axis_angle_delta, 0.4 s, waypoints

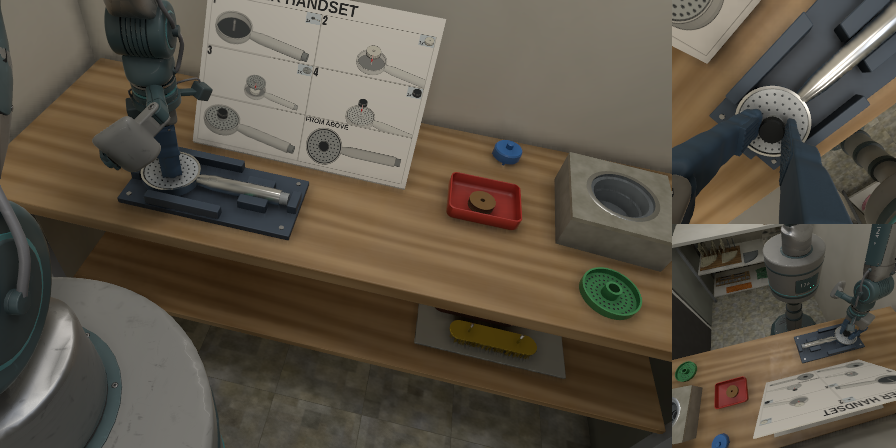R 506 -9 52, -1 0 -100, -95 -31 1, 28. Base. Camera -133 -234 642, 67 -7 -74, -1 -100 9

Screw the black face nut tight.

position: 0.3 1.3 0.0; rotation: 0.00 0.00 -1.00 55.3; gripper: 1.8
base: 0.0 0.0 0.0
